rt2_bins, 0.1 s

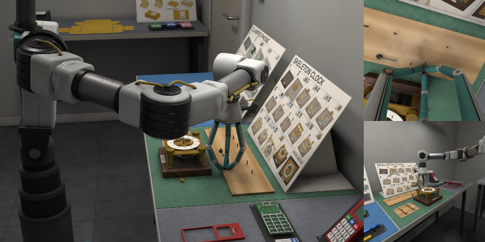R 542 -199 19, 0 0 -100, -34 -94 0, 8, tips 0 -9 199, 7 4 198, -12 7 199. Camera 180 -1413 683, 17 91 -38, 98 -19 -1

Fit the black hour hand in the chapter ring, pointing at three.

0 128 128 131 128 128 128 255 128 128 128 128 128 128 128 128 128
